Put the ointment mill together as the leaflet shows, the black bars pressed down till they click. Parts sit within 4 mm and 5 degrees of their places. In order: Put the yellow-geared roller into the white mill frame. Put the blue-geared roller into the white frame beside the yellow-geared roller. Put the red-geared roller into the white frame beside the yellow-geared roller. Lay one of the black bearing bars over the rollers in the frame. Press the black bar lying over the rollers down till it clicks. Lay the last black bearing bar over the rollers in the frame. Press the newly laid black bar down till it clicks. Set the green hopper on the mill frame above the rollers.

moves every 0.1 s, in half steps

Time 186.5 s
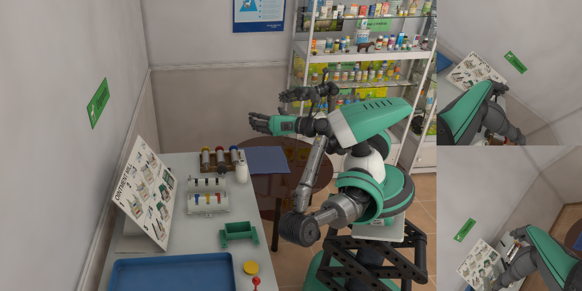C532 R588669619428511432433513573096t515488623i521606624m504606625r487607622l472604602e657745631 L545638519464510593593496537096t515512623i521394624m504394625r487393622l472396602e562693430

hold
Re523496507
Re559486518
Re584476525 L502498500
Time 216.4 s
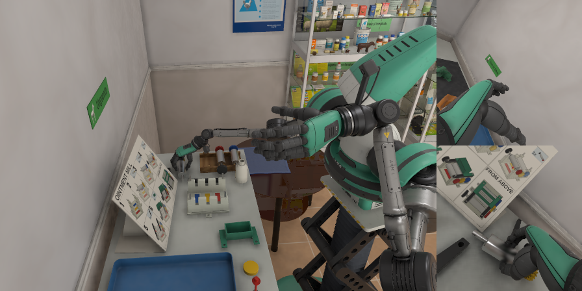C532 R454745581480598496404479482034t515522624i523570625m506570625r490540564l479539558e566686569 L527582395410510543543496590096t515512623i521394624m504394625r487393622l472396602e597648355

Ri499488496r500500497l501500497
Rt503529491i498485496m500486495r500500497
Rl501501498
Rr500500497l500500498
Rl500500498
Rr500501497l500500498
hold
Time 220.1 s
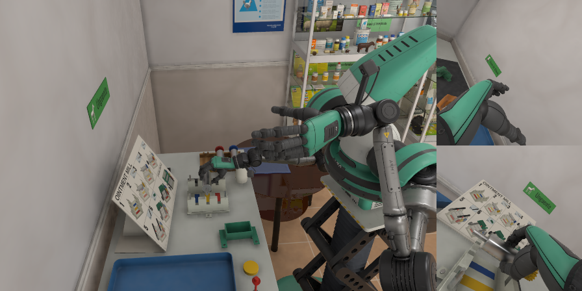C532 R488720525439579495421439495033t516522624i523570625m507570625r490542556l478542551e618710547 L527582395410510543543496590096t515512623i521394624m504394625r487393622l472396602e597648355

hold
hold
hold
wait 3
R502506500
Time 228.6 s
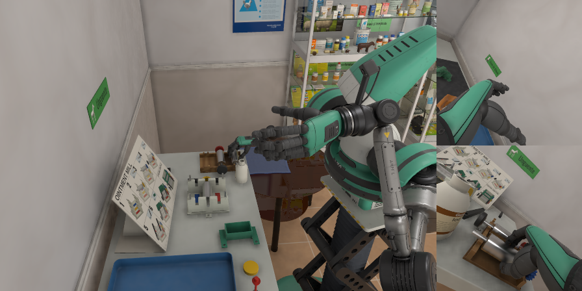C532 R521741599452587495413451494036t515520625i524571626m507571627r490541565l479539559e634698560 L527582395410510543543496590096t515512623i521394624m504394625r487393622l472396602e597648355

Rt502523493i499491497m499491495r500500497l500500497
Rt503528492i499488497m499488496
Rr500500497l501500497
Rt503528492i498486497m500486496r500500497
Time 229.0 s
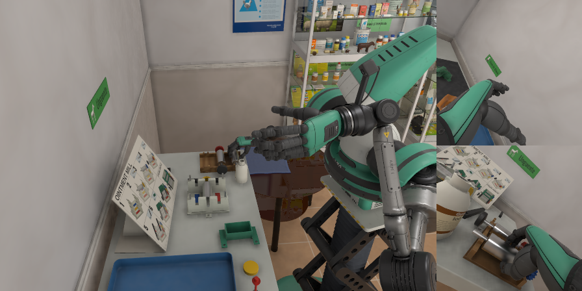C532 R522741599452587495413451494033t515522624i524571625m506571625r490541562l479539556e634698560 L527582396410510543543496590096t515512623i521394624m504394625r487393622l472396602e597648355

Rl501501498
Rt502528491r500500497l500500498
hold
Rr500501497l500500498
hold
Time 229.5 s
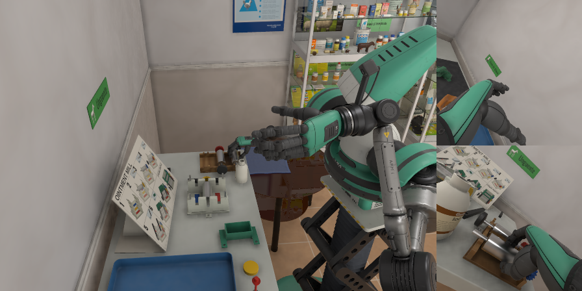C532 R521741599452587495413451494033t515522624i523570625m507570625r490541558l479540553e634698560 L527581396410510543543496590096t515512623i521394624m504394625r487393622l472396602e597648355

R500496500
Rm499487495r499501499l500501499
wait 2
R502472500
R502446500
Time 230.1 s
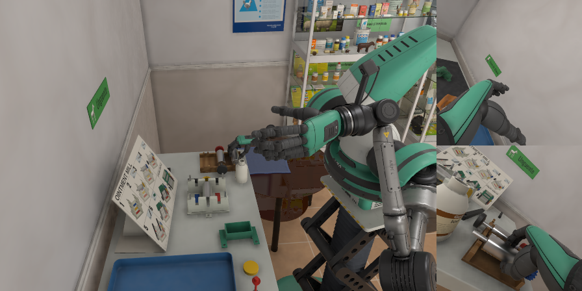C532 R521738600452587495413451494033t515522624i523570625m506570625r490542557l478541552e634698561 L527582396410510543543496590096t515512623i521394624m504394625r487393622l472396602e597648355

R500420498500500498500e523464530
R497408492500500496500e524456538
R490414481501500492500e518452542
R481432470501500488500e507454546
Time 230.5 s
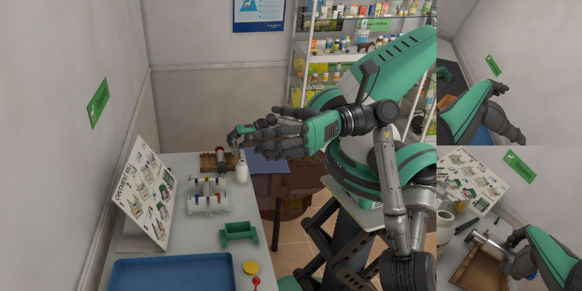C532 R520722597455589496411455494033t515522624i523570625m506570625r490542557l478541552e639690567 L527581396410510543543496590096t515512623i521394624m504394625r487393622l472396602e597648355

R467440449502500478500e487454554
R453440430501498470500e459476550
R443446417502500464500e429484555
R439458412502502462500
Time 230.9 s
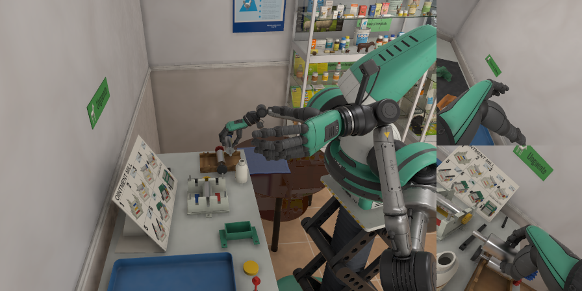C532 R511712583476597497403476493033t515522624i523570625m506570625r490542557l478541552e631684578 L527582396410510543543496590096t515512623i521394624m504394625r487393622l472396602e597648355

R439472408502502460500
R438482408502500460500
R438490408502500458500e358418563
R439494410502500460500e350392551
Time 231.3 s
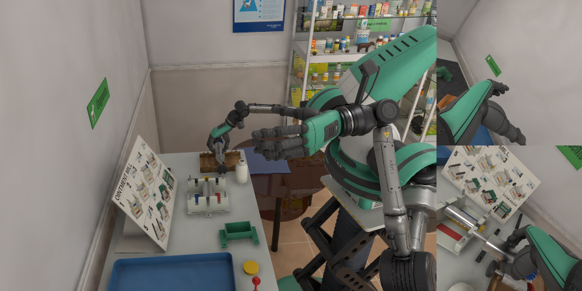C532 R500710564505600499400505493033t515522624i523570625m506570625r490542557l478541552e606673591 L527581396410510543543496590096t515512623i521394624m504394625r487393622l472396602e597648355

R446496419503500466500
R453496430503500470500
R460496438501500472500
R460496442501502474500e378338462
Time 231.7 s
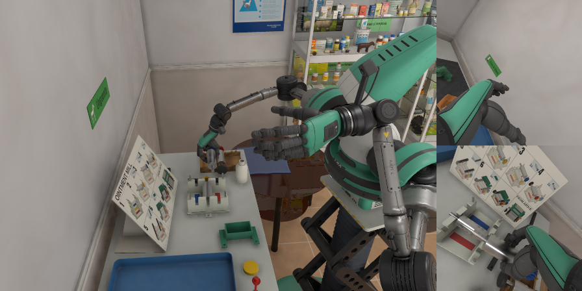C532 R492710551527596502404527493033t515522624i523570625m506570625r490542557l478541552e578646593 L527582396410510543543496590096t515512623i521394624m504394625r487393622l472396602e597648355

R458500440501502474500e381366434
R453508430501500472500
R444512421501500468500
R441520413500500464500
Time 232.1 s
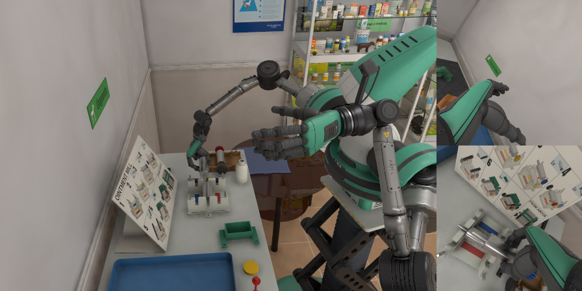C532 R484712539545589503411545495033t515523624i523571626m506571625r490542557l478541552e554624576 L527582396410510543543496590096t515512623i521394624m504394625r487393622l472396602e597648355

R448528419501500468500
R461532434499500474500e423522389
R478534462500500484500e453504408
R490530483e469494431
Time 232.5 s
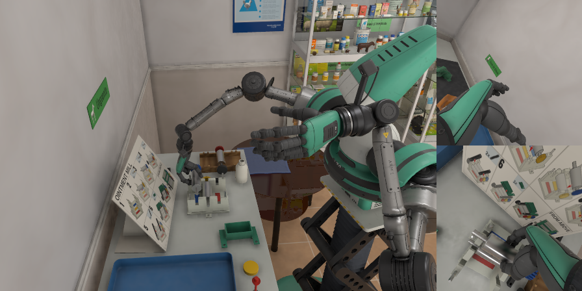C532 R476719525562578504422562495033t515523624i523571626m506571625r490542557l478541552e537627552 L527582395410510543543496590096t515512623i521394624m504394625r487393622l472396602e597648355

R496518498e486492463
hold
hold
R502498502
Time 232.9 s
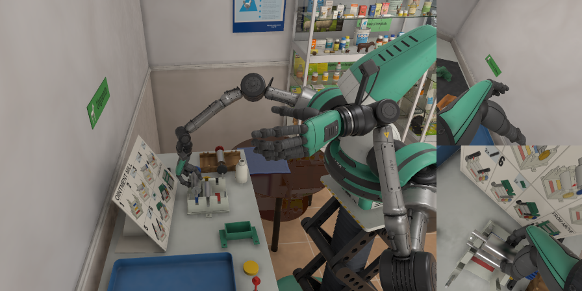C532 R476721525562579504422562495033t515523624i523571626m506571625r490542557l478541552e535626548 L527582396410510543543496590096t515512623i521394624m504394625r487393622l472396602e597648355

hold
hold
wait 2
R504496504 B501501501
R507496509 B504502502
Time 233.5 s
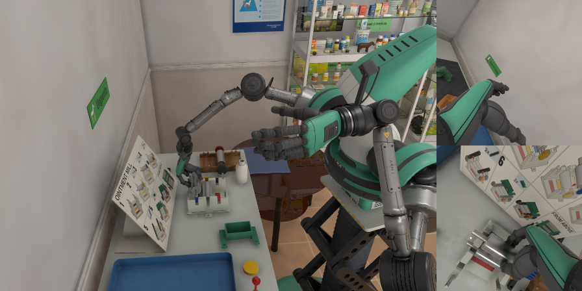C532 R476721525561579504421562495033t515523624i523571626m506571625r490542557l478541552e536625548 L527582395410510543543496590096t515512623i521394624m504394625r487393622l472396602e597648355

R512496517 B506504503
R514498521500502500500 B508505504
R519498526 B510506505
R523496530500502500500 B512507506
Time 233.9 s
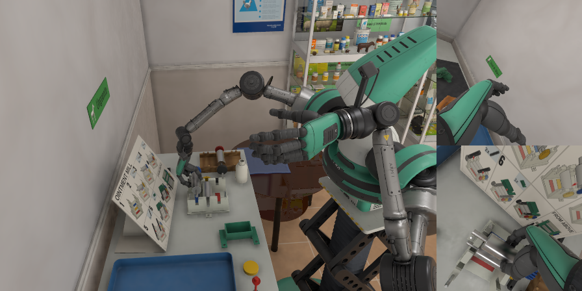C532 R476721525561579504421562495033t515523624i523571626m506571625r490542557l478541552e534624549 L526582392410510542542496591096t515512623i521394624m504394625r487393622l472396602e596648352

R525496534500502500500 B513508506
R527498536500504498500 B513508506
R529496536 B514508507
R527496536500502500500 B514509507
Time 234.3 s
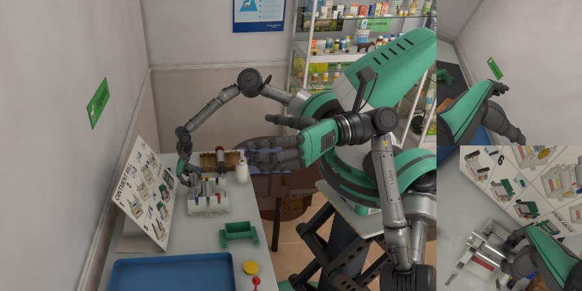C532 R476721525562578504422562495033t515523624i523571626m506571625r490542557l478541552e532622549 L523582385409510540540496592096t515512623i521394624m504394625r487393622l472396602e594648347

R524496534500502500500 B513508507
R522498531 B511507506
R522496527500502500500 B510506505
R519496523 B509506504
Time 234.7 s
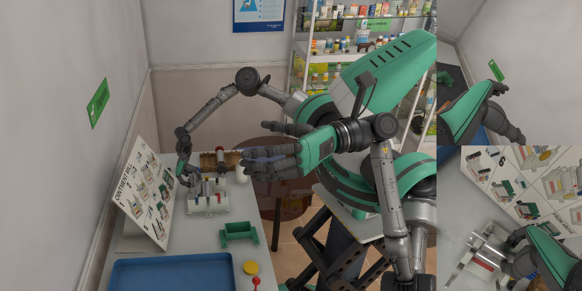C532 R476721525562579504422562494033t515523624i523571626m506571625r490542557l478541552e531620549 L520582379408510539538496592096t515512623i521394624m504394625r487393622l472396602e592648342

R513496517500502500500 B507504503
R506498510
B501501501
hold
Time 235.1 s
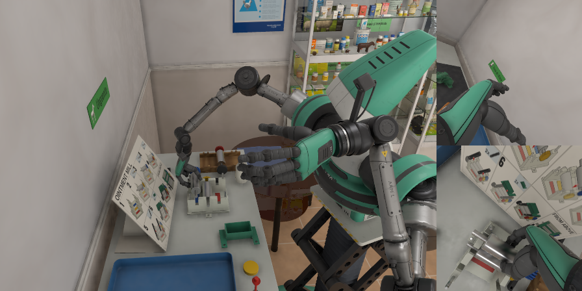C532 R476721524562578504422562495033t515523624i523571626m506571625r490542557l478541552e531620549 L519582377408510538538496592096t515512623i521394624m504394625r487393622l472396602e592648340

hold
hold
hold
hold
